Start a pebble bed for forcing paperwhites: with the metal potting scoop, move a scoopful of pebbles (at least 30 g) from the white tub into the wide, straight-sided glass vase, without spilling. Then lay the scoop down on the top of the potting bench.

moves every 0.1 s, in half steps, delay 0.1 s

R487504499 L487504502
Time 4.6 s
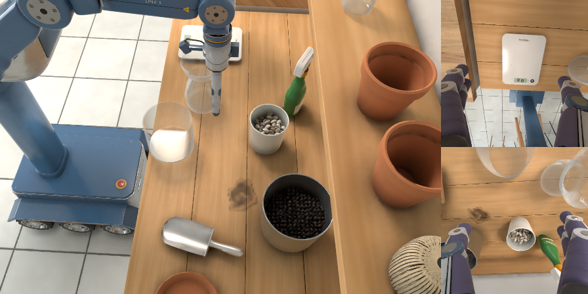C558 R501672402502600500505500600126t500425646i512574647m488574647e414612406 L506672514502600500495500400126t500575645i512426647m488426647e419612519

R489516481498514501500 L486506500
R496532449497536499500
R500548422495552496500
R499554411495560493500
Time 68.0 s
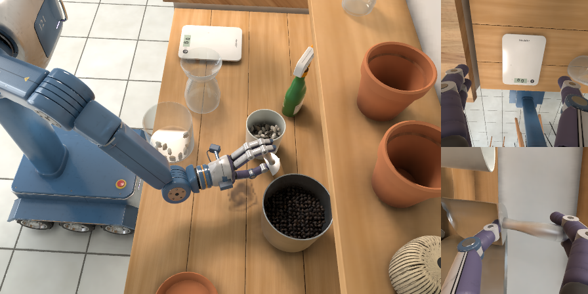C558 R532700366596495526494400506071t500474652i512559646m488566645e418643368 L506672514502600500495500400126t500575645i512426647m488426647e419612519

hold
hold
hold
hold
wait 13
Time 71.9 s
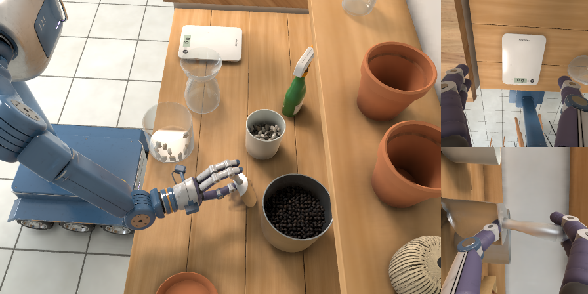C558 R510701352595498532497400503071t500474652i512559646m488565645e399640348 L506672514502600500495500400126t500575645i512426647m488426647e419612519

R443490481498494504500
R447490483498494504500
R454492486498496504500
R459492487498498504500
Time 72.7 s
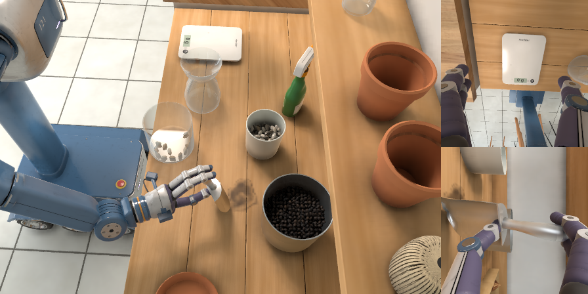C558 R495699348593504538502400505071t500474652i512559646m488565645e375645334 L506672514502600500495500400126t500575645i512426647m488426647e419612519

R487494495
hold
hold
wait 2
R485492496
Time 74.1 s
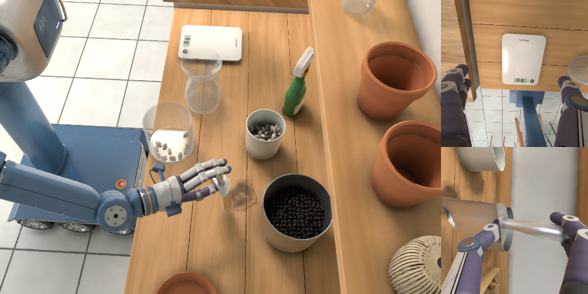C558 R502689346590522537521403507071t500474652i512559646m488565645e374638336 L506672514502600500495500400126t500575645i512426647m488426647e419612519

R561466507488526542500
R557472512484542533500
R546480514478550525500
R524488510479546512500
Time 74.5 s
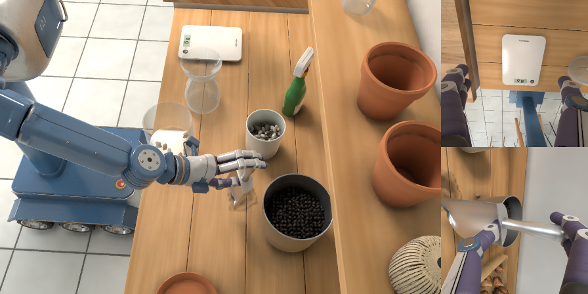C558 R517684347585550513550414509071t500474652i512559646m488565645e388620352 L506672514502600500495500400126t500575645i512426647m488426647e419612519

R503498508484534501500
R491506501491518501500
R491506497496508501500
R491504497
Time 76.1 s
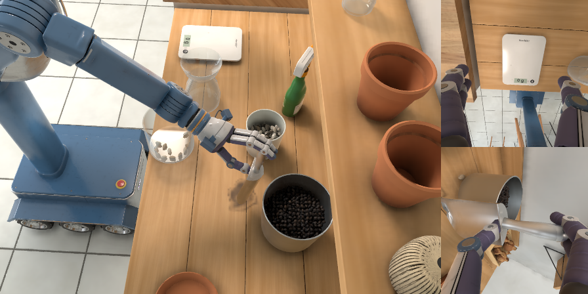C558 R523688358580540456545411500071t500474652i512559646m488565645e407611385 L506672515502600500495500400126t500575645i512426647m488426647e419612519

R539510556504506468500
R542514544499506474500
R545520537494506480500
R539518521494506487500
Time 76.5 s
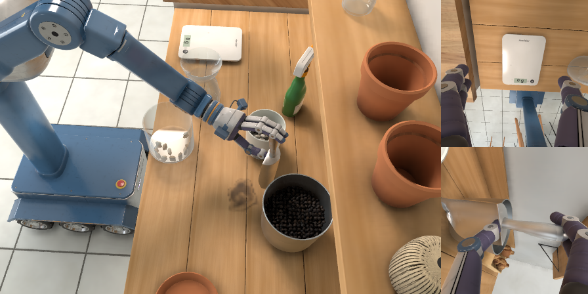C558 R533691369584523451525403498071t500474652i512559646m488565645e418619400 L506671514502600500495500400126t500575645i512426647m488426647e419612519

R532516507495504493500
R518514497498502497500
R507514493
R498506494
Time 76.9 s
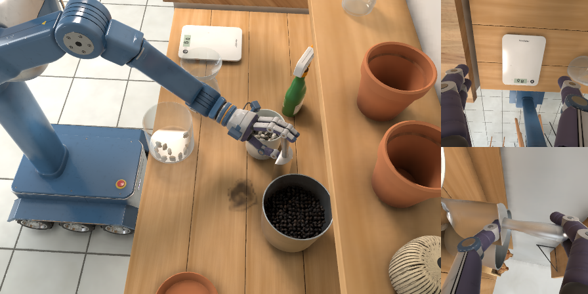C558 R541695371584518449521402500071t500474652i512559646m488565645e425630405 L506672514502600500495500400126t500575645i512426647m488426647e419612519

hold
hold
hold
R496502491
R497508485
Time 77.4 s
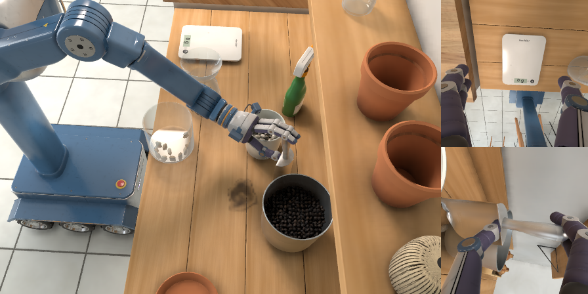C558 R541696370584518449521402500071t500474652i512559646m488565645e425631404 L506672514502600500495500400126t500575645i512426647m488426647e419612519

R493510486
R485506489
R479502490
R476498490
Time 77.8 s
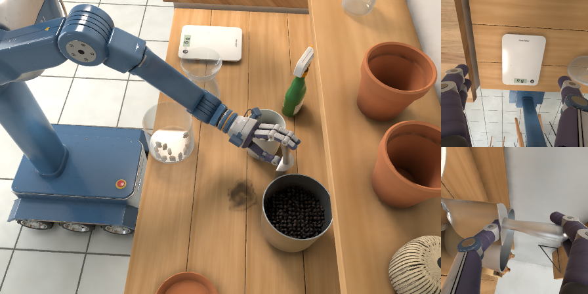C558 R541698368584518449521402500071t500474652i512559646m488565645e426632402 L506672514502600500495500400126t500575645i512426647m488426647e419612519

R476498490
R476498490
R476498490
R474498491
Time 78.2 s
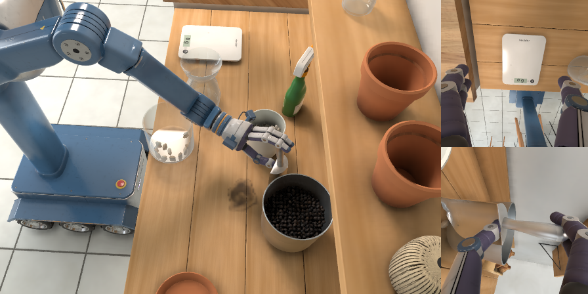C558 R537698366584518449521402500071t500474652i512559646m488565645e425630401 L506672514502600500495500400126t500575645i512426647m488426647e419612519

R470496489501498502500
R468496488504494502500
R464496486504490502500
R461496486504488502500
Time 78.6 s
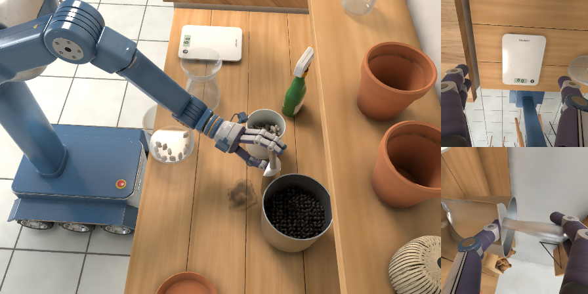C558 R532698364585519451521402499071t500474652i512559646m488565645e422626397 L506672515502600500495500400126t500575645i512426647m488426647e419612519

R456496486505484504500
R452494487505482504500
R448494488507482503500
R445494487505482504500
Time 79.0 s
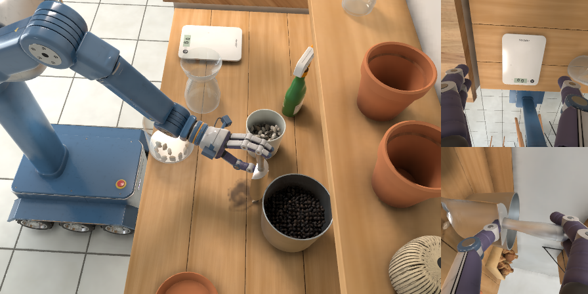C558 R524698362590522462523403498071t500474652i512559646m488565645e416620387 L506672514502600500495500400126t500575645i512426647m488426647e419612519

R446494489503482505500
R448496492502482503500
R448496492501484502500
R448496492501486502500
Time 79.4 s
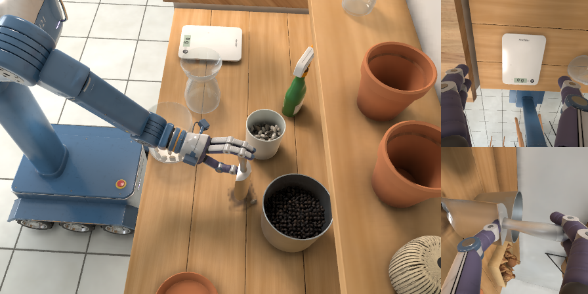C558 R513697361594526476526403499071t500474652i512559646m488565645e405617371 L506672514502600500495500400126t500575645i512426647m488426647e419612519

R451496493500488500500
R455496492500492500500
R465496492500494500500
R474496494
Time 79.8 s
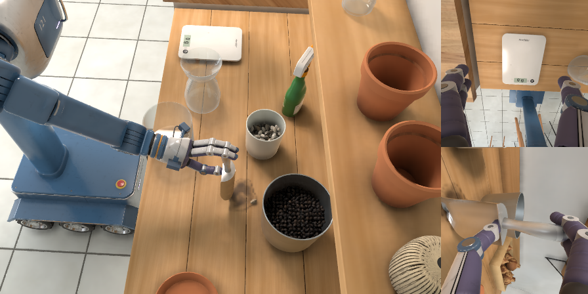C558 R504697360595526484527404501071t500474652i512559646m488565645e393619357 L506672514502600500495500400126t500575645i512426647m488426647e419612519

R482496495500498500500
R489496495
hold
hold
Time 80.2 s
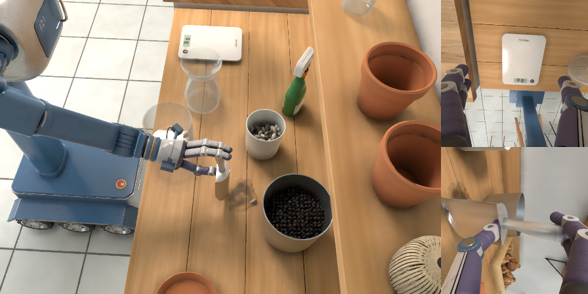C558 R501697360596526487527404501071t500474652i512559646m488565645e389621352 L506672514502600500495500400126t500575645i512426647m488426647e419612519

R515482497498490497500
R539468497497480495500
R558468499497476495500
R565474499497474495500
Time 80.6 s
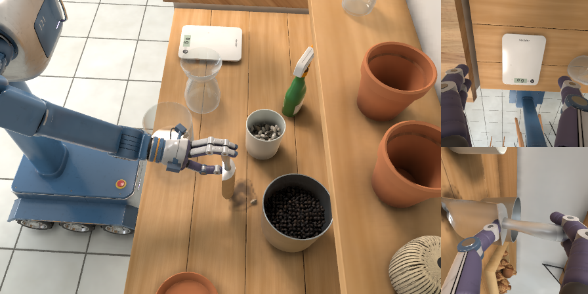C558 R506694360597524494524403504071t500474652i512559646m488565645e390620353 L506672514502600500495500400126t500575645i512426647m488426647e419612519

R568486496497472495500
R563498493495472493500
R545506495497478495500
R529510499498484497500
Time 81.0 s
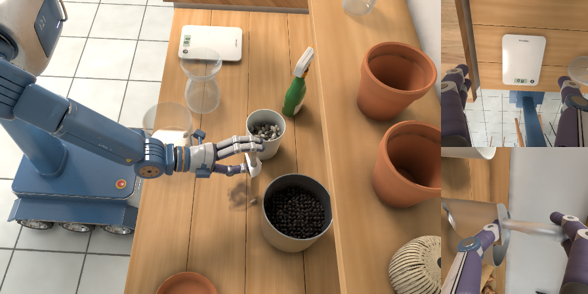C558 R522691360597520512519403511071t500474652i512559646m488565645e400624359 L506672515502600500495500400126t500575645i512426647m488426647e419612519

R510508500
R497504499501498497500
R493500497
hold
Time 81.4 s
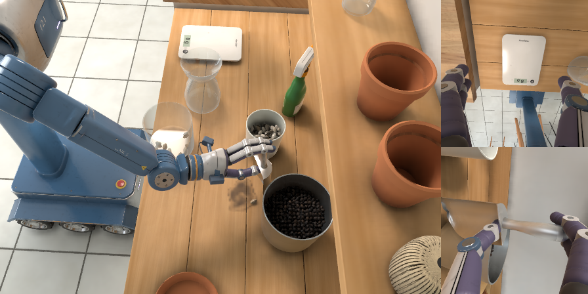C558 R526694361596519520516402513071t500474652i512559646m488565645e405628361 L506672514502600500495500400126t500575645i512426647m488426647e419612519

hold
hold
R491508494499496498500
R489518491498492497500
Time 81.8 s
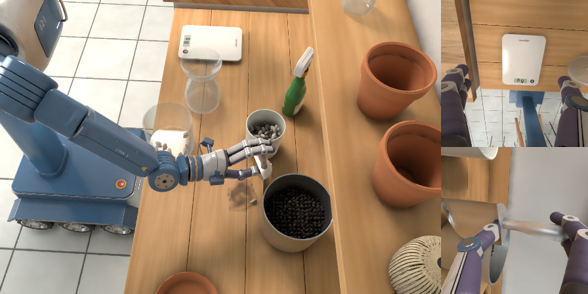C558 R526694361596518520516402513071t500474652i512559646m488565645e406628361 L506672514502600500495500400126t500575645i512426647m488426647e419612519

R488518486498492497500
R487512485500492500500
R484504484501494502500
R480500482501496502500
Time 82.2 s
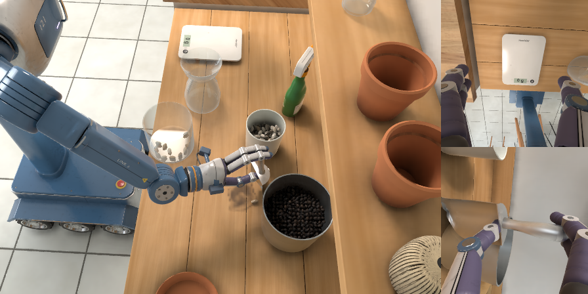C558 R525698358595518527514402515071t500474652i512559646m488565645e406632359 L506672514502600500495500400126t500575645i512426647m488426647e419612519

R478496479501498502500
R478494479502500503500
R474494477503502505500
R471494479502502506500
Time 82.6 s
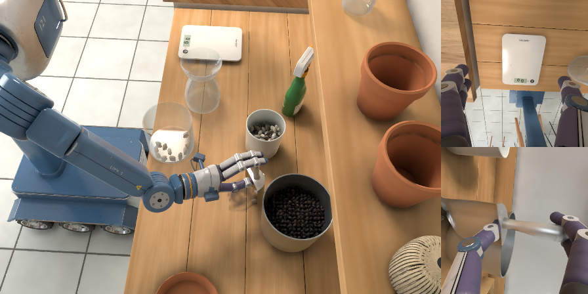C558 R522698355594519529516402513071t500474652i512559646m488565645e403633355 L506672514502600500495500400126t500575645i512426647m488426647e419612519

R465494478502502506500
R464492479502504506500
R462494480500506507500
R460494484499506506500
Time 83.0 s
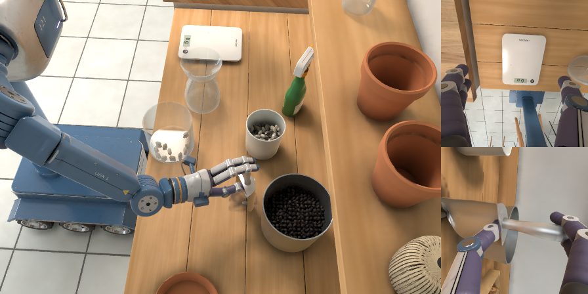C558 R516697351594523527520403511071t500474652i512559646m488565645e396632350 L506672514502600500495500400126t500575645i512426647m488426647e419612519

R461494486498506504500
R465494488498506504500
R470496489
R473496489
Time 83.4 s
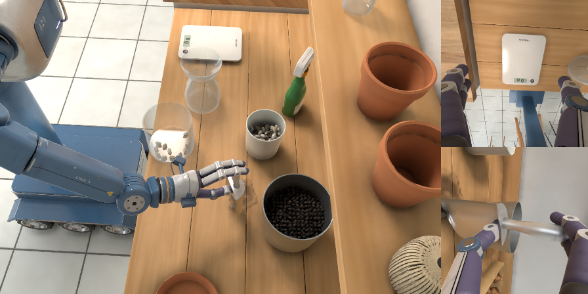C558 R509697349594526524524404511071t500474652i512559646m488565645e387632344 L506672514502600500495500400126t500575645i512426647m488426647e419612519

hold
R488496494
hold
hold
hold
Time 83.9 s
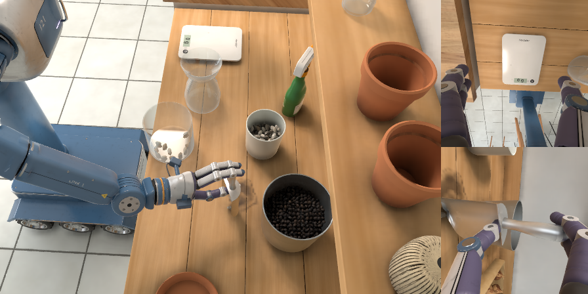C558 R508697348594526524524404511071t500474652i512559646m488565645e384633342 L506672514502600500495500400126t500575645i512426647m488426647e419612519

R492492496
R497474495
R501454494498502497500
R504440499489506495500
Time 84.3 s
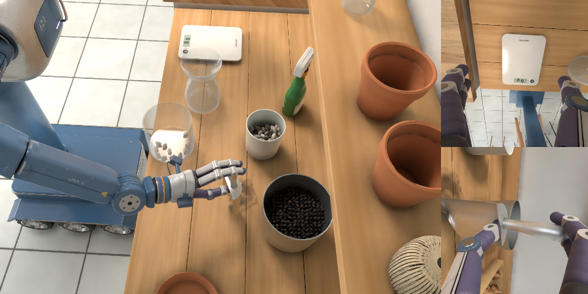C558 R508694348594526524523403511071t500474652i512559646m488565645e383632342 L506672514502600500495500400126t500575645i512426647m488426647e419612519

R506436501478510500500
R497458499474512515500
R485486496473512528500
R477500494476512532500
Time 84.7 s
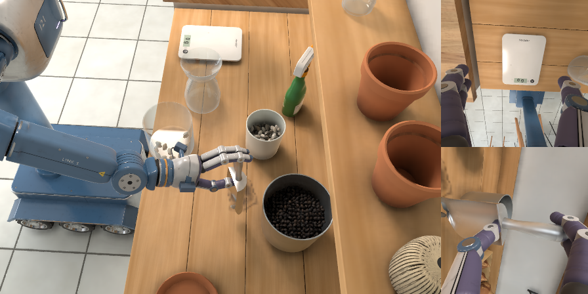C558 R510685348593534514530408524071t500474652i512559646m488565645e381625345 L506672514502600500495500400126t500575645i512426647m488426647e419612519

R473504492481510528500
R479502490487508519500
R485500493
hold
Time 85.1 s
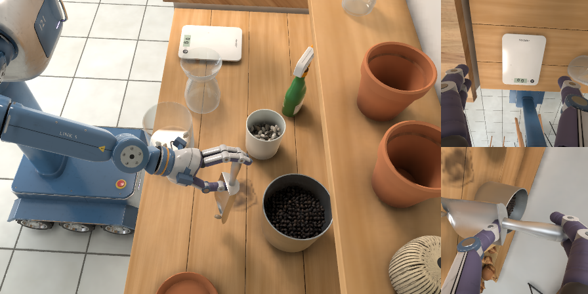C558 R507685346586551503547418533071t500474652i512559646m488565645e380619349 L506672514502600500495500400126t500575645i512426647m488426647e419612519

hold
hold
R491498497500502500500
hold
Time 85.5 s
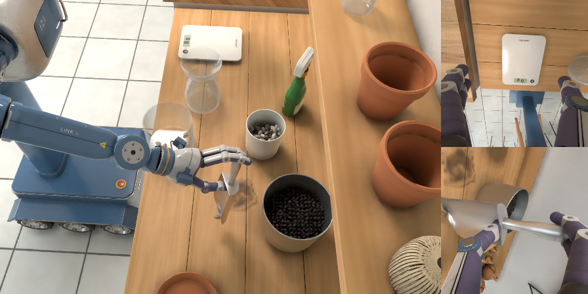C558 R507686346586551503547418533071t500474652i512559646m488565645e380619349 L506672514502600500495500400126t500575645i512426647m488426647e419612519

R492496498
hold
hold
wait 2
R489500498
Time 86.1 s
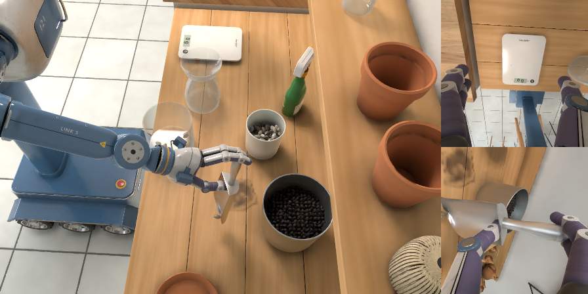C558 R507686346586551503547418533071t500474652i512559646m488565645e380619349 L506672514502600500495500400126t500575645i512426647m488426647e419612519

hold
R491500497
hold
hold
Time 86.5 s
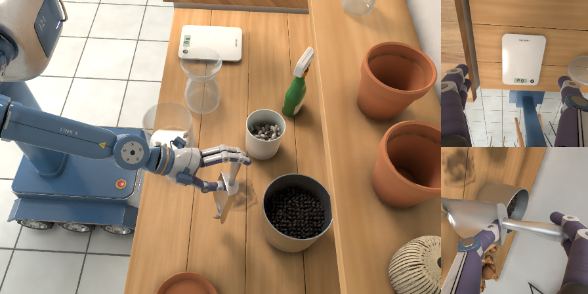C558 R507686346586551503547418533071t500474652i512559646m488565645e379619349 L506672514502600500495500400126t500575645i512426647m488426647e419612519

R485494496493506505500
R477494494490510510500
R477492492488512514500
R474486501490510514500
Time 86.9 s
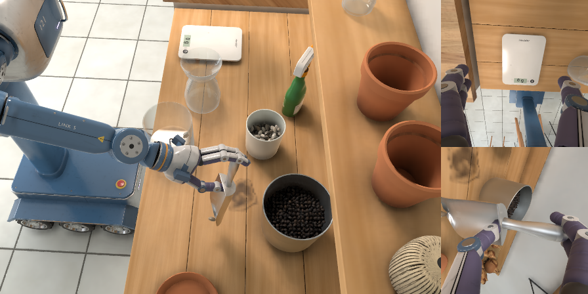C558 R505685345584555496552422535071t500474652i512559646m488565645e379617349 L506672514502600500495500400126t500575645i512426647m488426647e419612519

R464482525494506519500
R456480545500500522500
R455478558505494521500
R457474564510490518500
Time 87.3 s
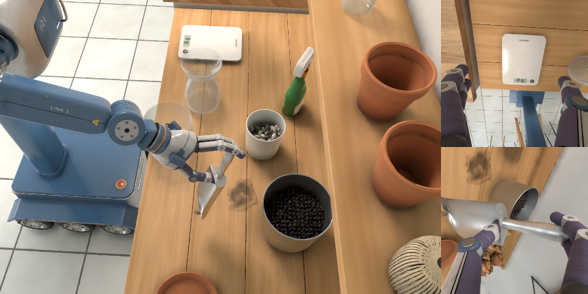C558 R501681350575565493563431535071t500474652i512559646m488565645e377611355 L506672514502600500495500400126t500575645i512426647m488426647e419612519

R459470567513488518500
R463466570514484517500
R466462577516478516500
R469462582519472513500
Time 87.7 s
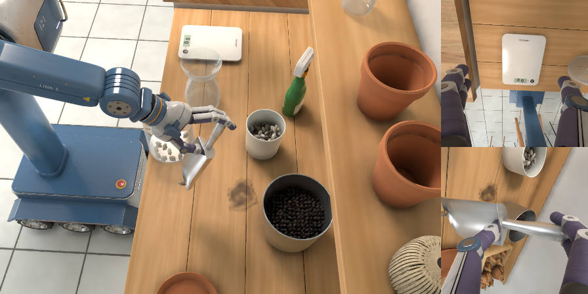C558 R495674365566575506568437537071t500474652i512559646m488565645e375603362 L506672514502600500495500400126t500575645i512426647m488426647e419612519

R473460587521468510500
R474466586523468506500
R474470582527468503500
R470474577527468501500
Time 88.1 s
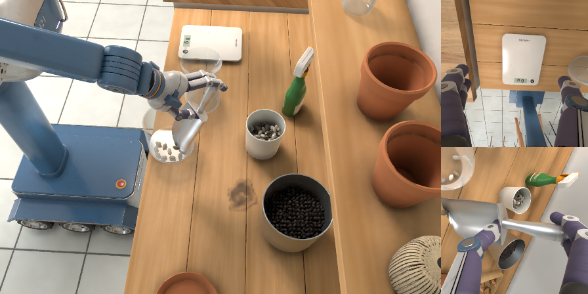C558 R490667385557576532563435542071t500474652i512559646m488565645e374598369 L506672515502600500495500400126t500575645i512426647m488426647e419612519

R465482573526466499500
R460496565528466498500
R457510554528468495500
R459524536527468493500
